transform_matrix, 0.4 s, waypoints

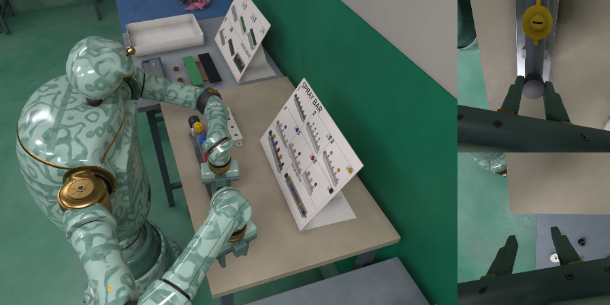R 408 -313 165, 0 1 -100, 90 44 0, 52. L 392 -39 80, 0 1 -100, 100 3 0, 30. Base. Camera 389 -775 1023, 3 69 -72, 100 -8 -3
right matrix: -0.440 0.898 0.003 0.408 0.898 0.440 0.005 -0.313 0.003 0.005 -1.000 0.165; gripper: 0.052
left matrix: -0.028 1.000 -0.002 0.392 1.000 0.028 0.005 -0.039 0.005 -0.002 -1.000 0.080; gripper: 0.030
base: 0.000 0.000 0.000

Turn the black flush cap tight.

right matrix: -0.440 0.898 0.002 0.408 0.898 0.440 0.005 -0.313 0.004 0.004 -1.000 0.165
left matrix: -0.019 1.000 -0.002 0.393 1.000 0.019 0.006 -0.039 0.006 -0.002 -1.000 0.080; gripper: 0.062
